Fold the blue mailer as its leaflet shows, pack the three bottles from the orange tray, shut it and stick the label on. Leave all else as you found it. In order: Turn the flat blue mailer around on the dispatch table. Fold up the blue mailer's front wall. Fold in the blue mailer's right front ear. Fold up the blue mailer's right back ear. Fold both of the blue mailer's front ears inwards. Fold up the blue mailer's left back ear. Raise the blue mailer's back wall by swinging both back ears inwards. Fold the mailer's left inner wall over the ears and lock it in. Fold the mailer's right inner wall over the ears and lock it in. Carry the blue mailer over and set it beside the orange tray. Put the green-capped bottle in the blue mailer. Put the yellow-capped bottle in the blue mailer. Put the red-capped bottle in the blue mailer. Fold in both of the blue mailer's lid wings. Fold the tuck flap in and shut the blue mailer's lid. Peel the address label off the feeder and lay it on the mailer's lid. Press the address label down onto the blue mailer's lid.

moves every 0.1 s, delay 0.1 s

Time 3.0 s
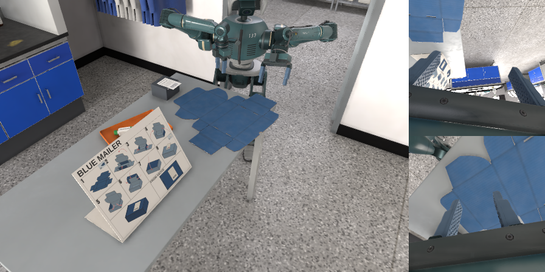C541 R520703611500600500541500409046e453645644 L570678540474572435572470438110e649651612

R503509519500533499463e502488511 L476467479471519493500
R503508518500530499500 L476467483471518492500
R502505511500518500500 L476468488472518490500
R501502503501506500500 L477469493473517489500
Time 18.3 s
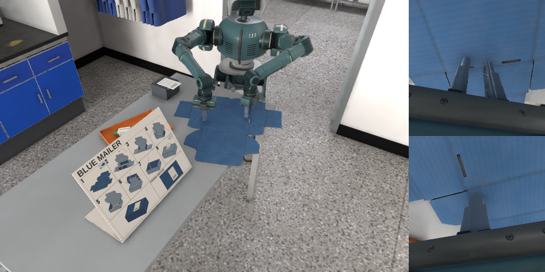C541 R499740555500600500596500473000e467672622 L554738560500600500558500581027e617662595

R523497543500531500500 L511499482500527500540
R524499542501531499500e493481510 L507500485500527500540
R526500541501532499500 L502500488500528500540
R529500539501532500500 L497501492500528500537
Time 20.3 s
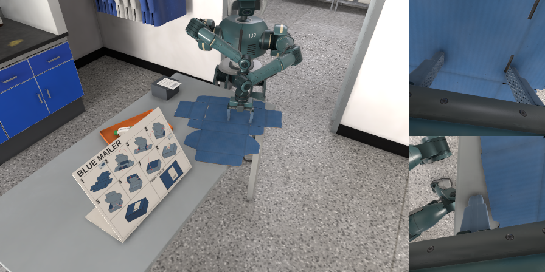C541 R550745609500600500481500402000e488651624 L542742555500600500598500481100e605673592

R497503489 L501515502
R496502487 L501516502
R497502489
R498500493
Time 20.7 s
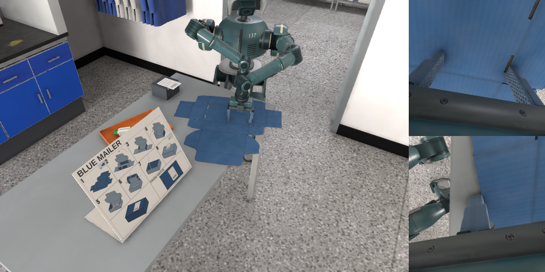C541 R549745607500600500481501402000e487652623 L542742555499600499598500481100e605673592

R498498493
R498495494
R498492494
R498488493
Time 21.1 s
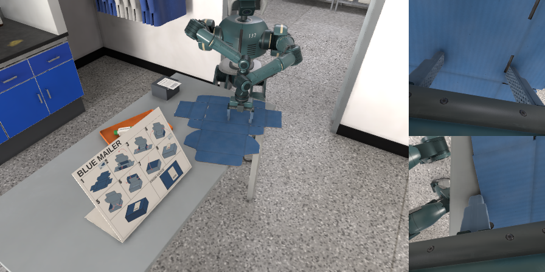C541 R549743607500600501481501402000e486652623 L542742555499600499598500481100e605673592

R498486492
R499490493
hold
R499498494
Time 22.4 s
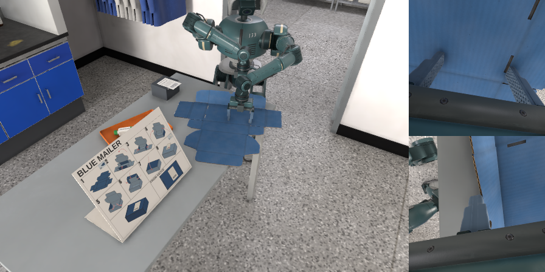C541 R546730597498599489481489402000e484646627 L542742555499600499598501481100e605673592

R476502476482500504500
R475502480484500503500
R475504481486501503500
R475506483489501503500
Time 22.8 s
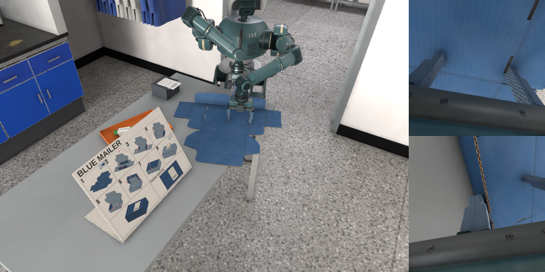C541 R537731589494594466482465408000e482640632 L542742555499600499598501482099e605673592

R476508484490500502500
R476510484491501502500
R478511486493501502500 L502516503
R485508490496501502500e493506498
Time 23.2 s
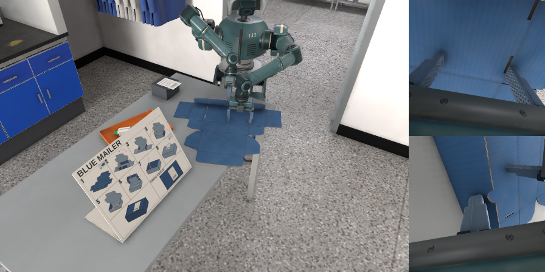C541 R528734583492588453483452414000e480639633 L542742555499600499598500482099e605673592

hold
hold
hold
R489494512502500500500
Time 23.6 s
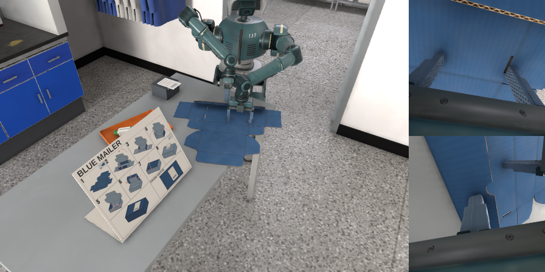C541 R526735582491587451483450415000e478640633 L542742555499600499598500482099e605673592

R480487527504499500500
R473489532504499500500
R469496531e464497523
R465502527502500500500e452513519
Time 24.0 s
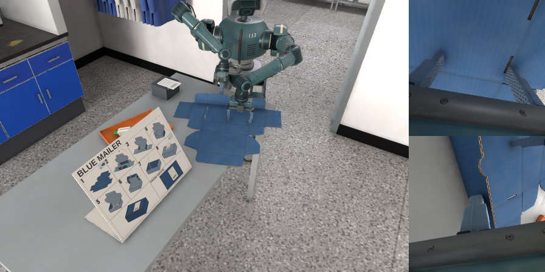C541 R518731594492589454484454413000e470636640 L542742555499600499598500482099e605673592

R463506523502500500500e444528517
R461510519503497502500e445535520
R461512514503494503500e450536525
R464512506503490505500e459535525
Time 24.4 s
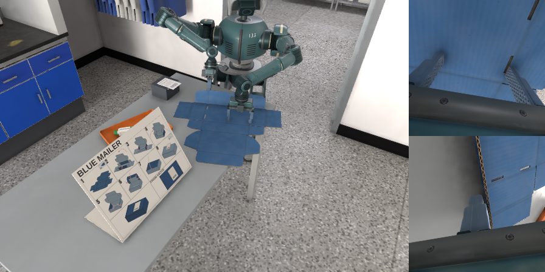C541 R502734604493590457488456411000e447646649 L542742555499600499598500482099e606673592

R468510498503487507500e468533522
R479502486502488506500e483522512
R490493477501489505500
R497491475501488506500
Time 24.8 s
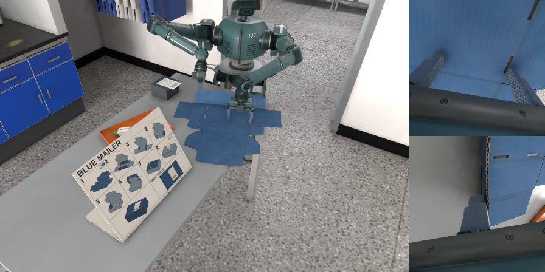C541 R490736602493591458507459409000e433660658 L542742555499600499598500482099e606673592

R501492476501486507500
R505493478501485507500
R508493480501484507500
R513494483502483508500
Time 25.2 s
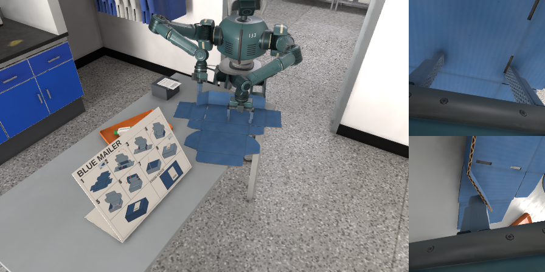C541 R491732592493591458531462413000e436657655 L542742555499600499598500482099e605673592

R518495485501483508500
R522496489501483508500
R525497493501483507500e521490483
R527500499501484507500
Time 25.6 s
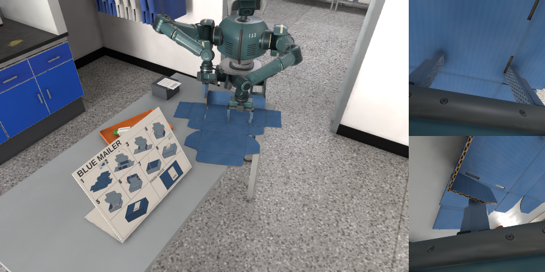C541 R498730587492591458554469422000e443654647 L542742555499600499598500482099e605673592

R527502504501484508500
R524506509502483508500
R521508511502484507500
R516508512501486506500
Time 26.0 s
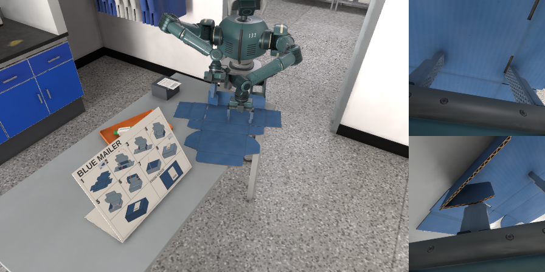C541 R510731589492591458577479440000e451651641 L542742555499600499598500482099e605673592

R511507512501488505500
R506505507
R500502500501497501500
R486495488501494503500
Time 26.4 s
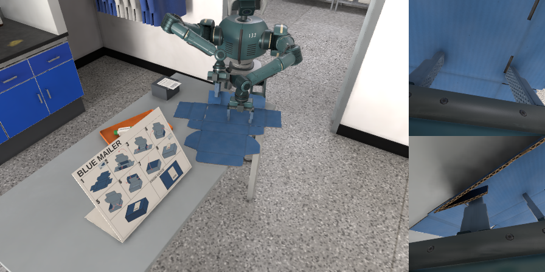C541 R514733593492590458586484451000e455650638 L542742555499600499598500482099e605673592

R472490480501489505500
R463492484502487506500e475500523
R460497490503486506500e475503524
R467506484507486505500
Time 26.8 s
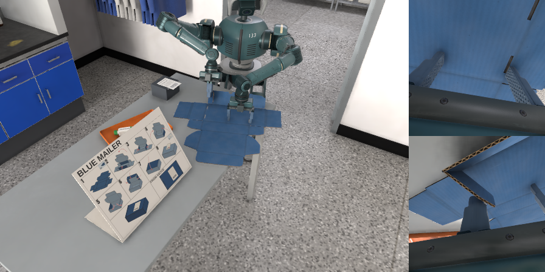C541 R502730588493591459594492466000e448650645 L542742555499600499598500482099e605673592

R473511472511488504500
R475511464511491502500
R473508460509494500500
R471504458506497500500
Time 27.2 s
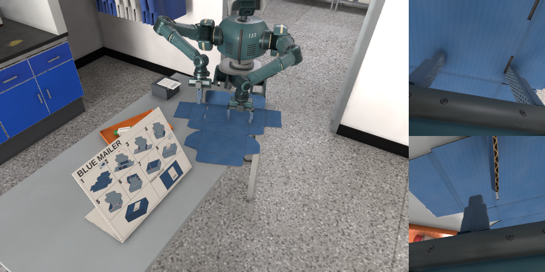C541 R491733578495595469598499480000e444656645 L542742555499600499598500482099e605673592

R470501457505499500500
R469499457504499500500e513512482
R470500459503499499500e515512481
R481500474502500500500e510509488
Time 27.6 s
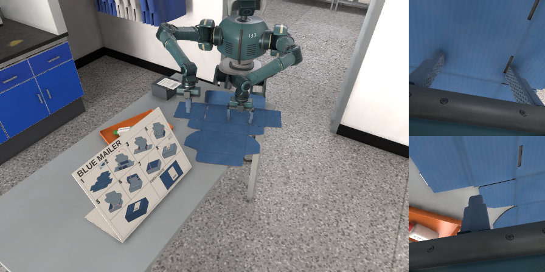C541 R475733558496598478598500483000e448662637 L542742555499600499598500482099e606673592

R494501491
hold
hold
hold
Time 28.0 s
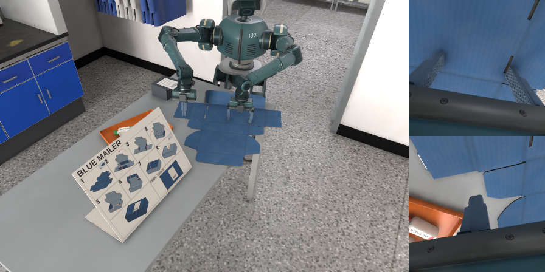C541 R472733554496598480598500482000e451665634 L542742555499600499598500482099e605673592

hold
R499501498
R499502497
hold
hold
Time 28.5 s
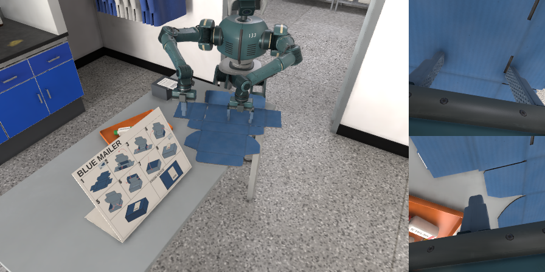C541 R472734553496598480598500482000e451665634 L542742555499600499598500482099e605673592

hold
R498515497
R496527496
R498529497
R503522497
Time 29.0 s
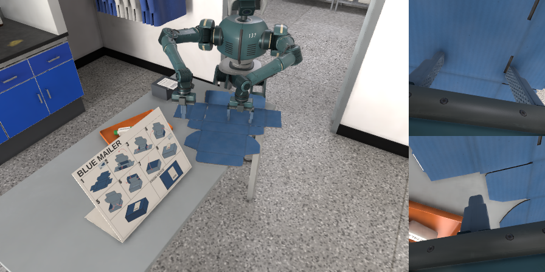C541 R471739553496598480598500482000e451668633 L542742555499600499598500482099e605673592

R508513497
R511505497
R512502498
R509501498500500499500
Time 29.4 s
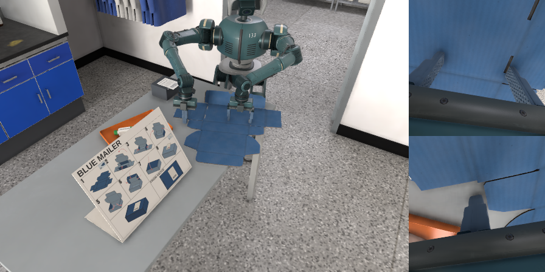C541 R473744552495598479598501482000e452670631 L542742555499600499598500482099e605673592

R505500498
R505498498
R505495498
R505491498
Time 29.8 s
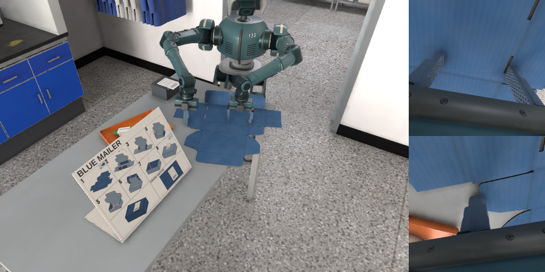C541 R474744552495598480598501482000e453670631 L542742555499600499598500482099e606673592

R506488498
R507487498
R506492498
hold
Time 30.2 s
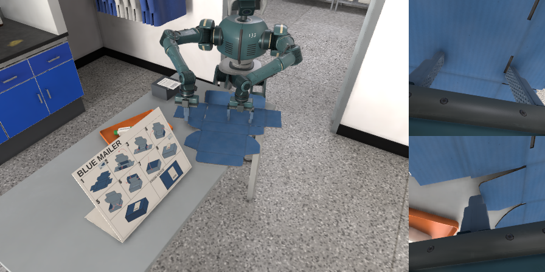C541 R475739552495598480598501482000e453668631 L542742555499600499598500482099e606673592

hold
R510490498
R516481496
R523482495e513489495
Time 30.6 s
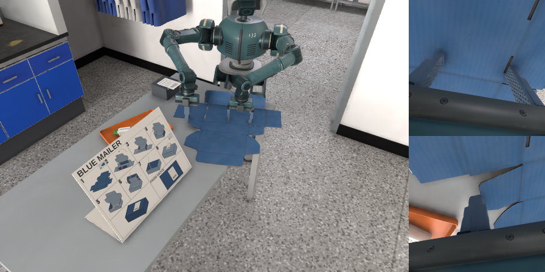C541 R476737552495598479598501482000e453667631 L542742555499600499598500482099e606673592

R527488495
R531496494
R532502494
R529502494
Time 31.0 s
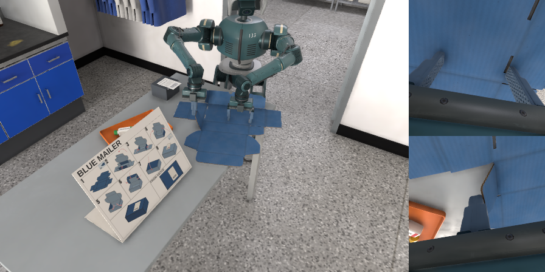C541 R486730550496598479598501482000e459663628 L542742555499600499598500482099e605673592

R527504494
R526509495
R523514495
R520519496
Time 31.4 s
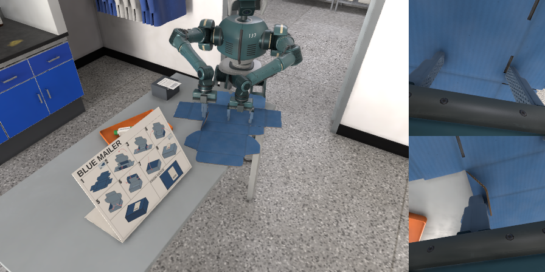C541 R498732548496598479598500482000e467665624 L542742555499600499598500482099e605673592

R515522496
R509521497
R505517498
R502510498
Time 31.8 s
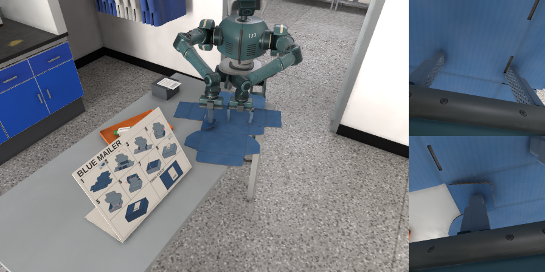C541 R505740546496598479598500482000e471669621 L542742555499600499598500482099e605673592

R499501499
R493486500e496489504
R487471503
R484465514499500500500
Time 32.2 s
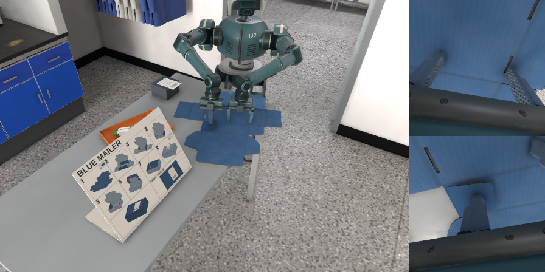C541 R504739546496598479598500482000e471668621 L542742555499600499598500482099e606673592

R486469526497500500540
R490474535495500501540
R496479542493500502540
R500486546491500502540e475473534
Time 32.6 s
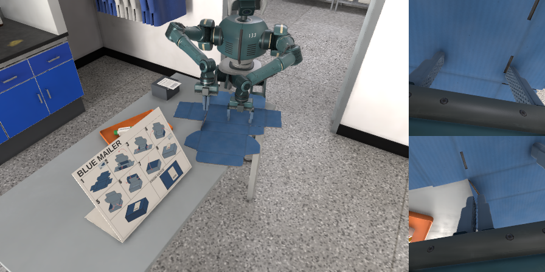C541 R499725557496597474598500482009e459657631 L542742555499600499598500482099e605673592

R502492547490500502540
R503498545490500502540
R503504539490500502534
R502519522493500501500
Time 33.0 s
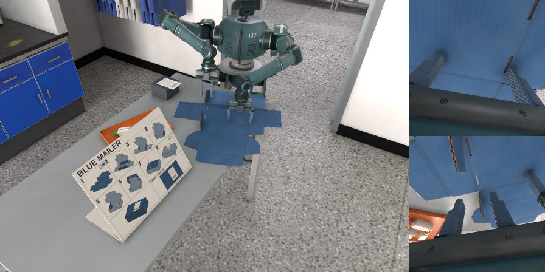C541 R500720578493591460598500483045e450647646 L542742555499600499598500482099e605673592

R500533504497500501500
R500539496498500501500e498522484
R500536494498500500500e498525484
R498528491e501519487
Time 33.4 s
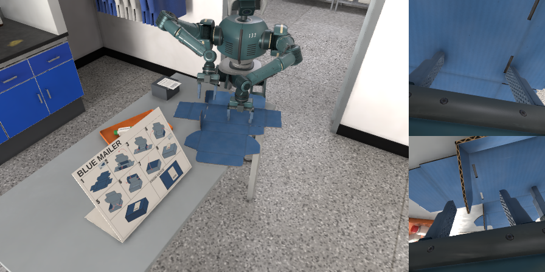C541 R500732583491587452598500483070e448651644 L542742555499600499598500482099e605673592

R498521488e503514489
R498512484e503509492
R497509480e505506492
R496511478
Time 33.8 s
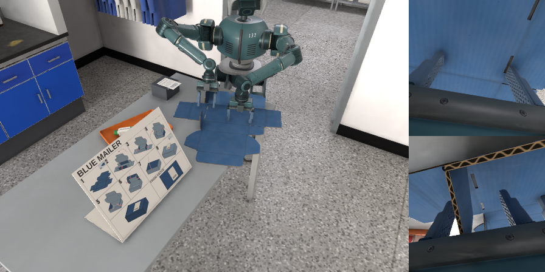C541 R500740579492587451598500483070e448657640 L542742555499600499598500482099e605673592

R496513480
R497515487
R499516496e499514495
R500515501
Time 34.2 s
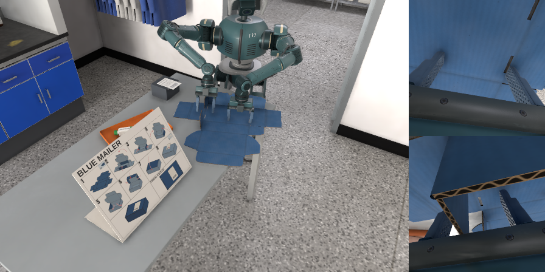C541 R498742570492587452598500482070e450659637 L542742555499600499598500482099e605673592

R500513502
hold
hold
L502503502
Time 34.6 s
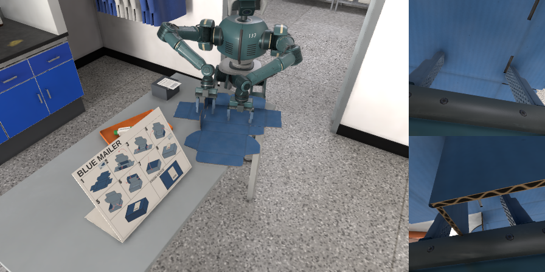C541 R498742570492588453599499483070e450661637 L542742555499600499598500482099e605673592

L503490504501501499460
L506474508500501500460e511480504
L511463515500500500460
L519467521501500500460
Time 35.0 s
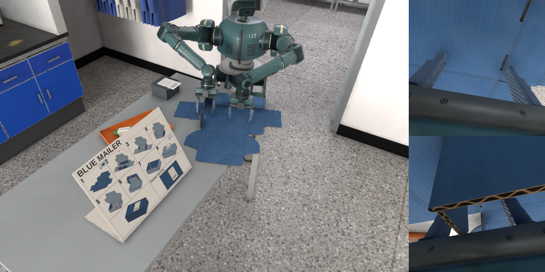C541 R498743570492588454599500483070e450661637 L543737557500600500598500481090e608669593

L525476524501500500460
L528480526500500500460
L530481527500500500460
L530483527501500500460
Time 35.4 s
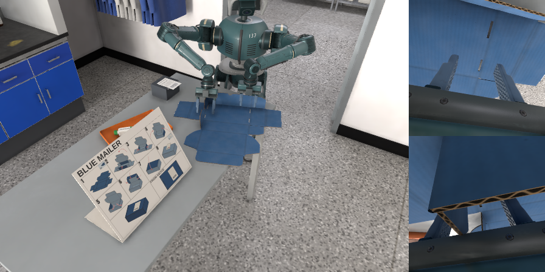C541 R498743570492588453598500483070e450661637 L552726566500600500598500481058e622660597

L528485528501500500460e533488516
L526491532501500499464e531490516
L524499535e529496515
L519510529500500500500e525501512
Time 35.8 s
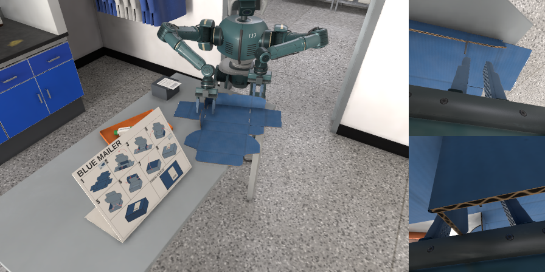C541 R498743570492588453598500483070e450661636 L566718580500600499598500481018e638655603

L514519519499499500500
L507529505498499500500
L502536493497499500500
L499525481
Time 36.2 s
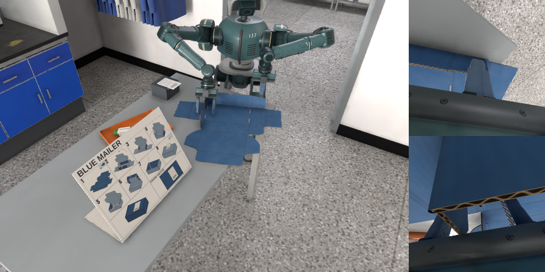C541 R498743570492588453598500483070e450661637 L573726588499600497598500481000e645657606

L497509475499500500500
L492500473
L487499474e483499492
L481498479
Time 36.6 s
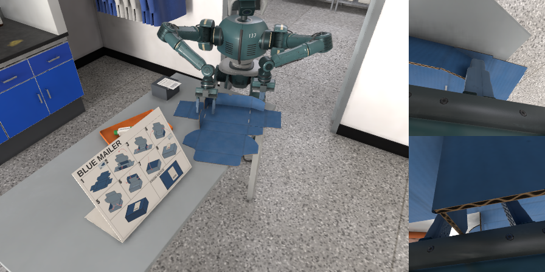C541 R498743570492588453598500482070e450661637 L571732579499600495598500482000e642661603

L477498484
L473499489
L472500495
L472501503
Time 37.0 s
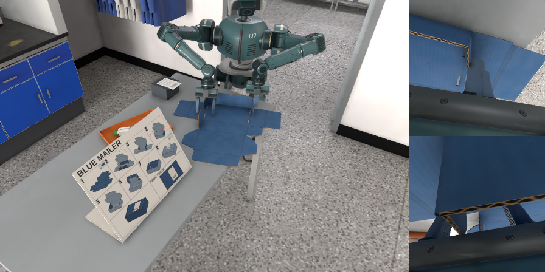C541 R498743570492588453598500482070e449661637 L562731572499600495598500482000e631661599

L473501509
L477502515
L482502519e487494500
L488502519
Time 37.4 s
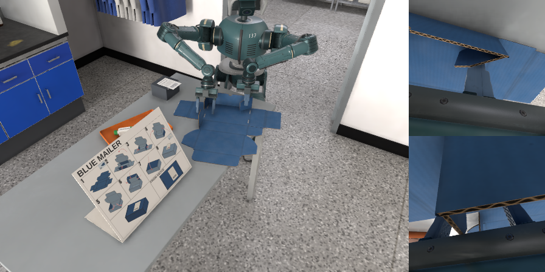C541 R498743570492588453598500482070e449661637 L551732576499600495598500482000e622660597

L493501516
L496501510
L499501502
L507500487
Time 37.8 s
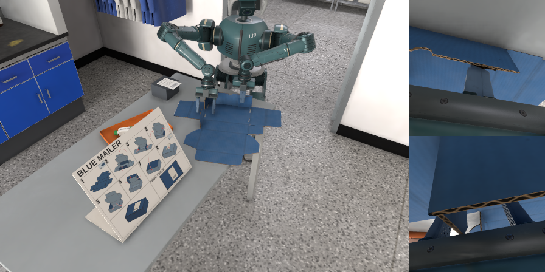C541 R499743570492588452599500483070e449661637 L547732583499600495598500482000e619658597

L516499473
L525500473
L531501478
L531502477497500500500
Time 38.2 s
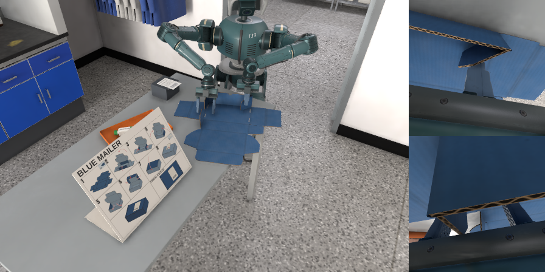C541 R499743570492588452599500483070e449661637 L553731575499600495598500482000e624660597

L528503472495499501500e520502505
L522503464495500501500e512502503
L518502457495500500500
L516502454495500500500
